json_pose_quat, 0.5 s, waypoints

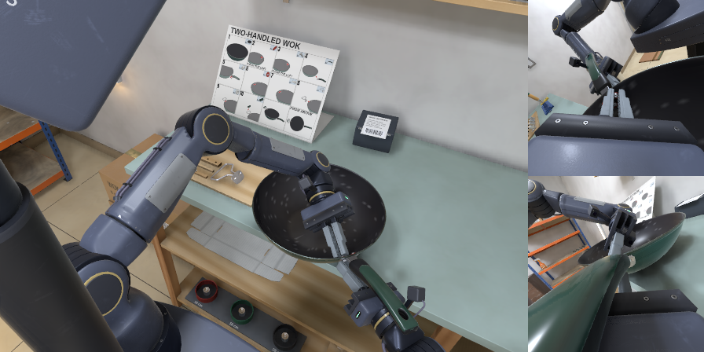R 419 -121 67, 52 85 -3, 80 -50 -33, 7. L 438 -98 85, -70 -66 -26, -39 66 -63, 8. Base. Camera -63 -209 746, 63 39 -67, 52 -85 0
{"right": {"position": [0.419, -0.121, 0.067], "rotation": [0.439, -0.675, -0.241, -0.542], "gripper": 0.007}, "left": {"position": [0.438, -0.098, 0.085], "rotation": [0.450, 0.017, -0.794, 0.409], "gripper": 0.008}, "base": [0.000, 0.000, 0.000]}

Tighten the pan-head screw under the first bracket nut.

{"right": {"position": [0.421, -0.118, 0.069], "rotation": [0.533, -0.673, -0.186, -0.478], "gripper": 0.000}, "left": {"position": [0.434, -0.101, 0.084], "rotation": [0.452, 0.013, -0.792, 0.411], "gripper": 0.000}}
